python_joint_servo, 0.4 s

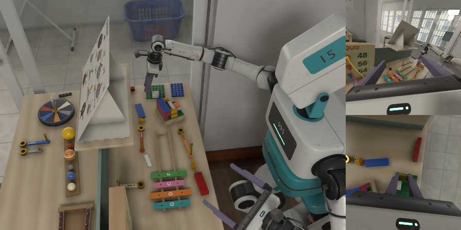R joints 68 58 -42 60 -115 94 -1, 566 -553 53, 25 -2 -97, -9 -100 0, 30. L joints 4 46 26 138 -79 58 4, 413 179 268, 58 -81 -7, -74 -56 38, 128. Torso joints 204. Base. Camera 650 701 1165, -12 -68 -72, -99 17 0
right.servo_j([1.194, 1.010, -0.739, 1.052, -2.004, 1.642, -0.023])
right.gripper.move(0.030)
left.servo_j([0.070, 0.801, 0.458, 2.400, -1.371, 1.012, 0.076])
left.gripper.move(0.128)
torso.move(0.204)
base.move(0.000, 0.000, 0.000)

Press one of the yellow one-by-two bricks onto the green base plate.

right.servo_j([1.188, 1.013, -0.742, 1.002, -2.005, 1.613, -0.069])
right.gripper.move(0.020)
